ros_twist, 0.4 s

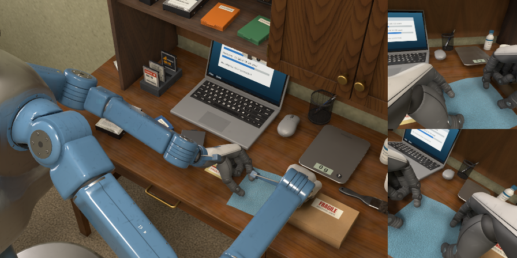R 541 -631 781, -2 17 -98, 100 9 0, 27, tips 22 33 176, 22 100 178, 9 62 105, -14 57 94, -30 56 85. L 528 -499 781, 4 -56 -82, -100 -8 1, 28, tips 22 -32 177, 22 -102 178, 9 -62 106, -14 -57 94, -30 -56 85. Camera -465 -1047 2204, 56 42 -72, 58 -82 -3

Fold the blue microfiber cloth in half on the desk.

right_twist: {linear: {x: 0.001, y: 0.000, z: -0.001}, angular: {x: 0.00, y: 0.00, z: 0.00}}
right_gripper: {position: 0.018}
right_thumb: {thumb_x: 0.001, thumb_y: 0.007, thumb_z: 0.000}
right_index: {index_x: 0.001, index_y: -0.012, index_z: 0.001}
right_middle: {middle_x: 0.000, middle_y: 0.000, middle_z: 0.000}
right_ring: {ring_x: 0.000, ring_y: 0.000, ring_z: 0.000}
right_little: {little_x: 0.000, little_y: 0.000, little_z: 0.000}
left_twist: {linear: {x: 0.000, y: 0.000, z: 0.000}, angular: {x: 0.00, y: 0.00, z: 0.00}}
left_gripper: {position: 0.017}
left_thumb: {thumb_x: 0.002, thumb_y: -0.009, thumb_z: 0.000}
left_index: {index_x: 0.002, index_y: 0.008, index_z: 0.001}
left_middle: {middle_x: 0.000, middle_y: 0.000, middle_z: 0.000}
left_ring: {ring_x: 0.000, ring_y: 0.000, ring_z: 0.000}
left_little: {little_x: 0.000, little_y: 0.000, little_z: 0.000}
